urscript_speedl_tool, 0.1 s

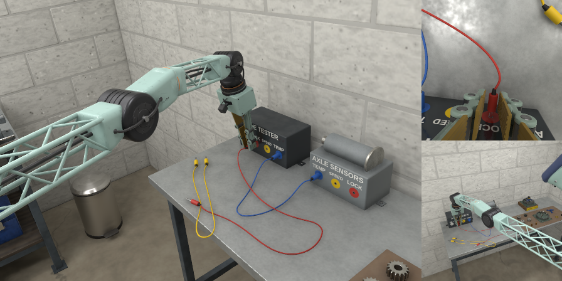R 66 718 1286, 16 98 11, -57 0 82, 24. Base. Camera 786, -5 47 88, 99 11 0

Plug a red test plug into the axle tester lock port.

speedl(in_tool([0.027, 0.002, 0.003, 0.00, 0.00, 0.00]), a=5)
rq_move(221)
set_base([0.000, 0.000, 0.00])
